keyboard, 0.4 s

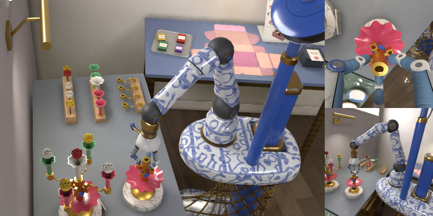R 60 1268 1074, 0 100 0, 97 0 22, 37, tips 0 -26 147, 23 14 146, -23 14 147. Base. Camera 1489, 7 68 73, 100 -10 0

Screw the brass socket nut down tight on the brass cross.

> x10 thumb 0 5 0 index -4 -2 0 middle 5 -3 0
